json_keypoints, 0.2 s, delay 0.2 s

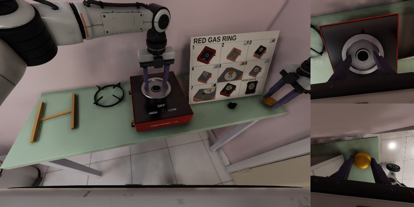R 500 -576 29, 0 0 -100, -100 7 0, 56. L 540 -4 99, 0 1 -100, 20 -98 -1, 72. Base. Head 0 52. Camera 146 -1 465, 61 0 -79, 0 -100 0
{"right": {"points": [499.9, -576.2, 149.3, 537.7, -578.5, 29.2, 461.5, -573.1, 29.4]}, "left": {"points": [539.4, -4.9, 218.9, 548.5, -48.9, 98.6, 530.5, 41.0, 99.3]}, "base": [0.0, 0.0, 0.000], "head": [-0.002, 0.909]}

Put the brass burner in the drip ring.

{"right": {"points": [504.3, -510.9, 191.2, 536.9, -512.9, 71.2, 471.4, -508.3, 71.2]}, "left": {"points": [534.1, 60.2, 241.6, 534.9, 33.3, 121.4, 534.3, 89.0, 121.8]}}
